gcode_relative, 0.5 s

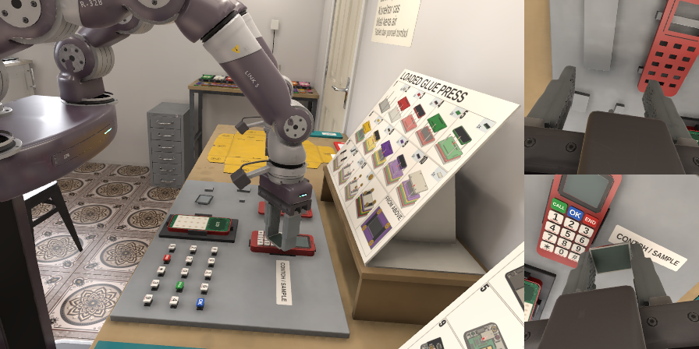R 546 -110 910, 1 0 -100, 61 -80 1, 41. L 532 162 915, 1 -1 -100, 0 -100 1, 76. Base. Camera 502 -679 1274, 0 92 -39, 100 3 7

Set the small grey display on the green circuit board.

T1 G91 G1 X-95.1 Y67.9 Z-0.7 A-0.1 B-0.1 C-27.1 S37.2
